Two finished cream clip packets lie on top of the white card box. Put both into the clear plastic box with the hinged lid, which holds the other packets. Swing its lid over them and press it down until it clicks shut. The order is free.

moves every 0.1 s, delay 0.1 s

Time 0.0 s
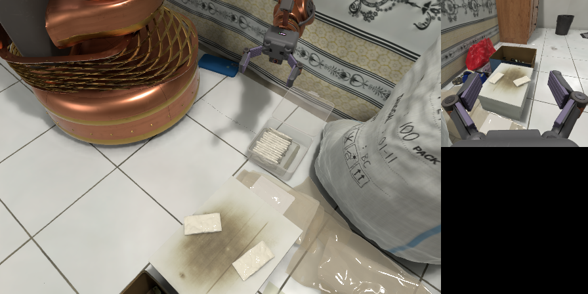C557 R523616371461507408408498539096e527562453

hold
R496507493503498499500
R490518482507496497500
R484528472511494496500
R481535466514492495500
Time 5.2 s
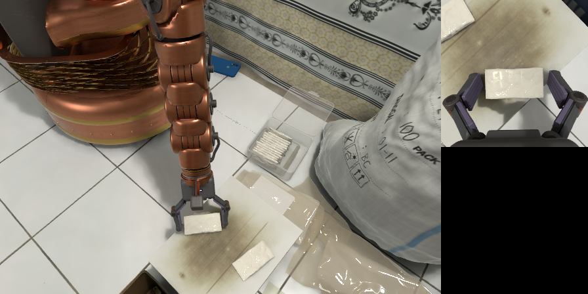C557 R489676310506583444401500488088e480569369

R500499500500500500460
R500500500500500500490
R502492501500499500490
R504477502501498500490
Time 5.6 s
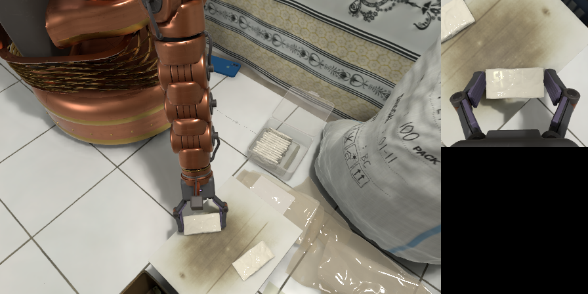C557 R489675310507583444401500488085e480568369

R512469508502496500500
R524474519504494501500
R528484522505495501500
R522494518504497501500
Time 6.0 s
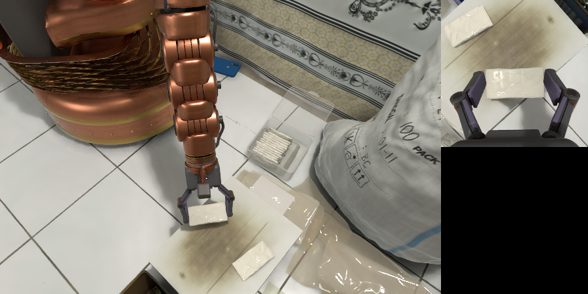C557 R497664316510585448402500481085e486559380

R516498512503498500500e513488494
R514499511503498500500e510488490
R513500513503499501500
R512501513502499501500
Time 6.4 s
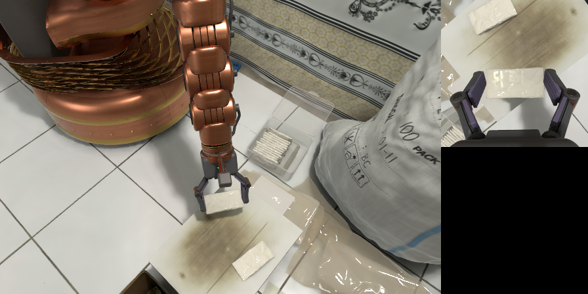C557 R503664320511587452402501479085e490555378

R512501511502498501500
R517501513503498501500
R522500517504498502500
R524501520504498502500
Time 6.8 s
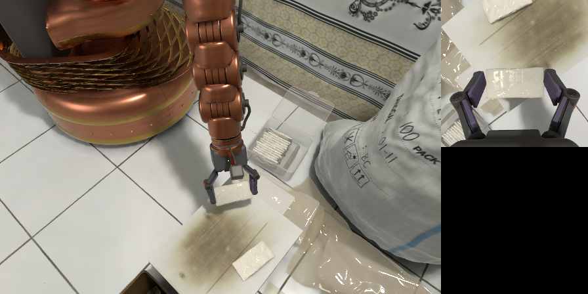C557 R510664326512588455403501476085e493553377

R528504527505496503500
R536504537505493503500
R539506542504490502500
R537507542502487501500
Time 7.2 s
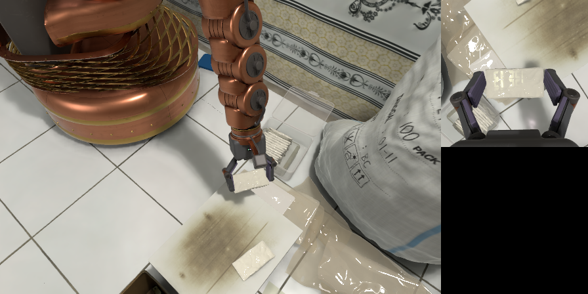C557 R524666339513591461405500468085e500552381

R530506535501488500500
R519505525500491500500
R511504516499493499500
R507504513499494499500
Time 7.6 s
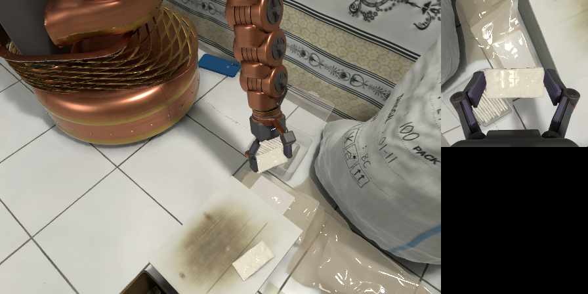C557 R533668351518591463410499455085e509554393

R506505514500494499500
R506506515500494499500
R506505514500494499500
R506503512499494499500
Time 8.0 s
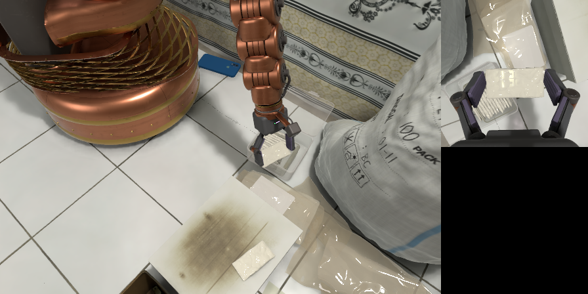C557 R536669356521591463414500449085e510559404

R506504512499494499500
R506505512499494498500e496510519
R506505513499494498500e495511519
R505504513499494498500e496509518
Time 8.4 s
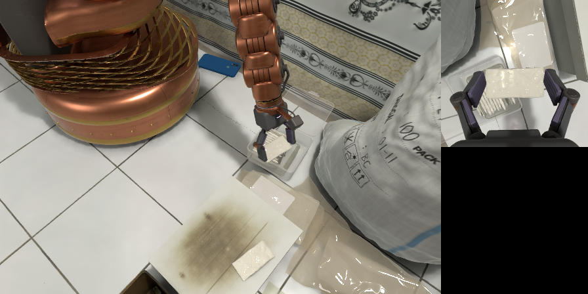C557 R538672361526590464418500442085e508563412

R505503513499494499500e500505513
R505505514499493499500e502506511
R505505514498493499500e504505512
R505506514498493498500e505505511
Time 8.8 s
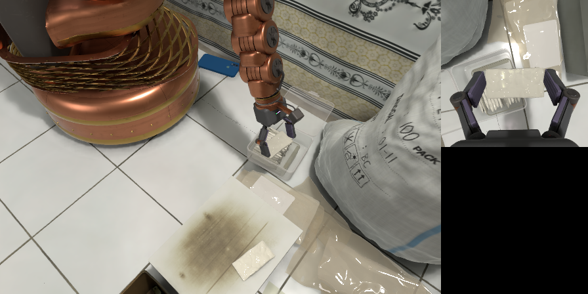C557 R540673367531588465424500434085e508566418

R504505513498493498500e504506510
R504505513498493499500e503506510
R507509521498490498500e504509514
R510514529497486496500e504516518
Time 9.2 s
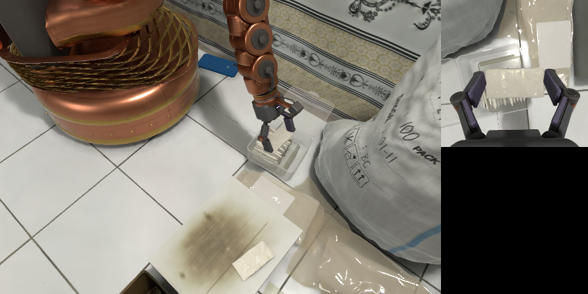C557 R542676373537586466432500427085e510569423

R509519527497487496500e502521513
R506524519498491497500e501522501
R502520511499495498500e501516496
hold
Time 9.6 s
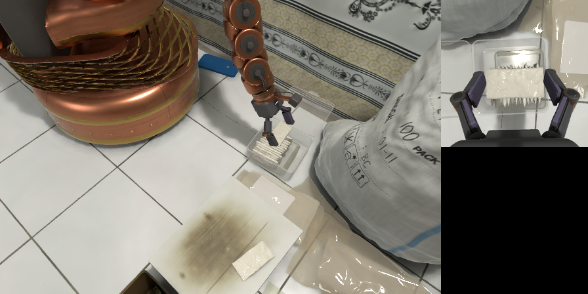C557 R545685383547583469445500417085e510577426

hold
R500500500
hold
R502503499
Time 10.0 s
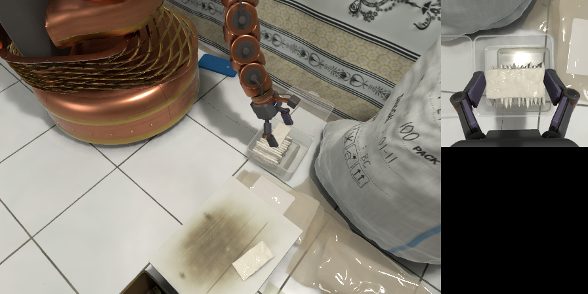C557 R545685383547583469445500417085e510577425

R507509495e501505485
R512514492e503509474
R516517491e505512468
R516517491e506513470
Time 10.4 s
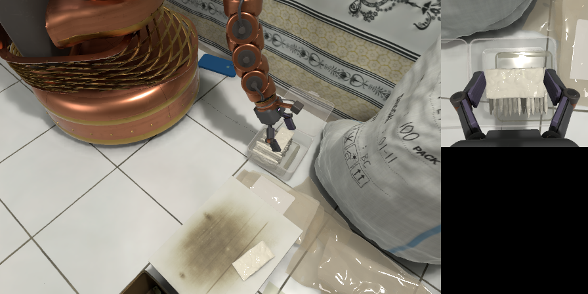C557 R550690381546583469445500417085e512581417

R509517494e504514478
R504512496e501511487
Re500504495
hold
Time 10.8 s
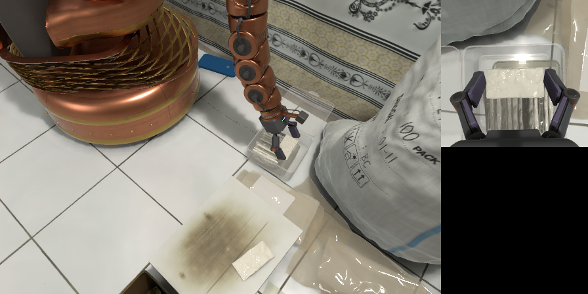C557 R552696379547583469445500417085e513585410

hold
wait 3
R501501501
hold
hold
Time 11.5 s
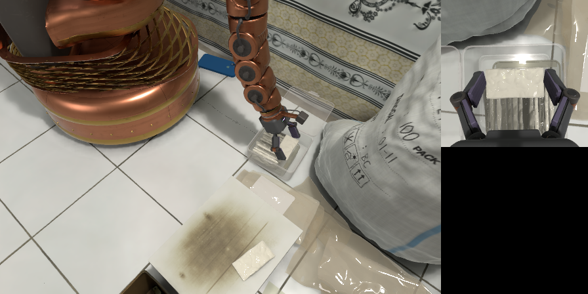C557 R552696379547583469445500417085e513585410

hold
R500500500500501500511
hold
hold
hold
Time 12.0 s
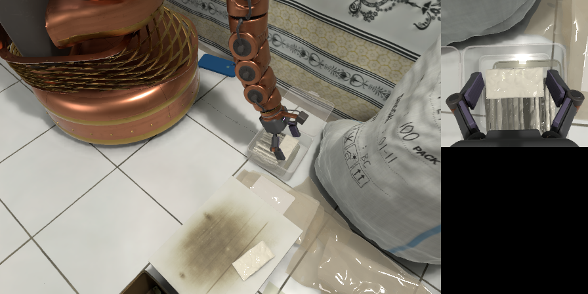C557 R552696379547583469444500417096e513585410

R500494500
R500480500501500501500
R499465495501500502500
R494457483500502502500
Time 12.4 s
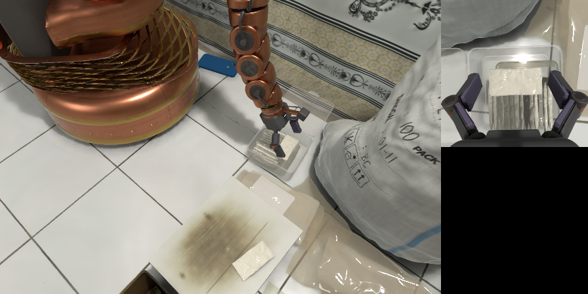C557 R552688379546583470444500417096e513578414

R489458471500503501500
R485466461499505500500
R482474454499506499500
R481477449498506498500e484482459
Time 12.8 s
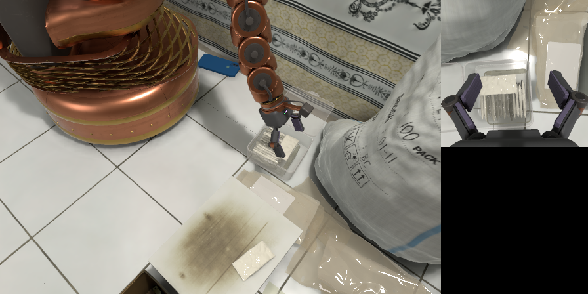C557 R547674364544583467439500420096e510566406

R480479449498506498500
R479483449498506498500
R480485449498506498500
R480486448498506498500
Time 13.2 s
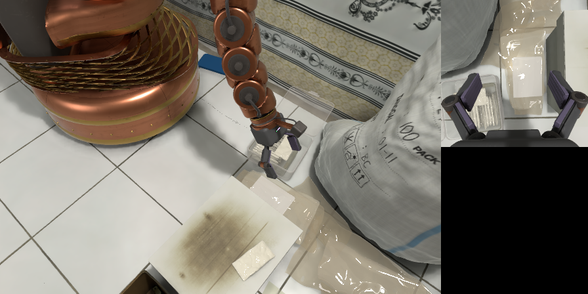C557 R538665339544581460432500426096e501560389

R480488448498506498500
R479490448498507499500
R480491448498507499500
R481491447498506498500
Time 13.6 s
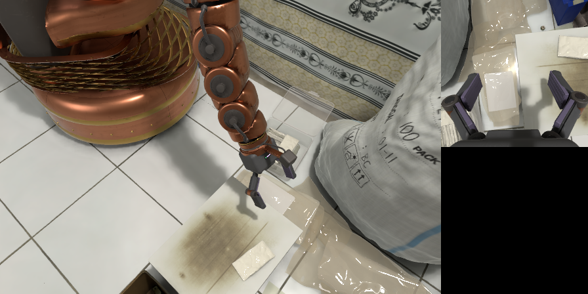C557 R530662320541579456427500432096e490559373

R480493448498506498500
R481494450498506499500
R482495453498506499500
R486495461498505499500
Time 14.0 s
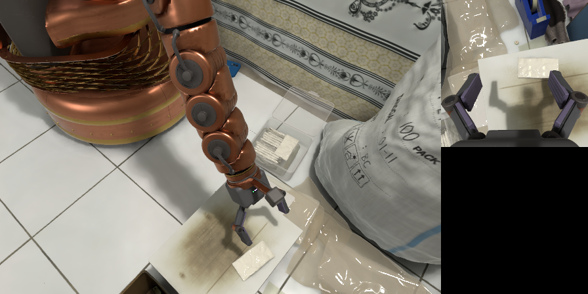C557 R521660297539578450421501439096e480561359

R489495467498504499500
R493497477498503500500
hold
R502499496
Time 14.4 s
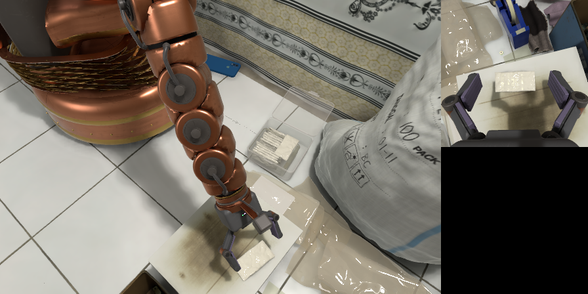C557 R518659290537577448419500442096e477562355

hold
hold
R501500500
hold
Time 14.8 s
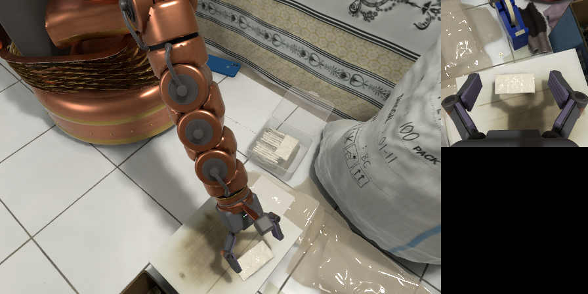C557 R519658289537576448419500442096e477563355

hold
hold
R500502500
R500512500
R501524500500499500500
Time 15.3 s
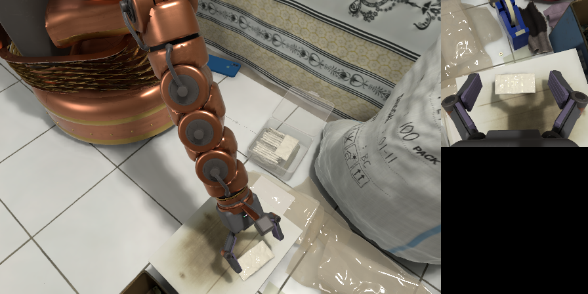C557 R519660289537577448419500442096e477564354

R501532501
R500532500
R499528500500500500500
R499520499
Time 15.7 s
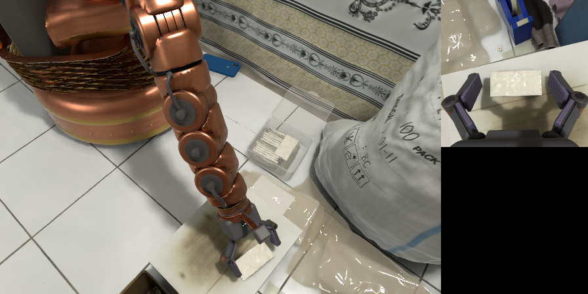C557 R519674290538577449420500441096e478576353

R500509499
hold
hold
R501499499500500500460
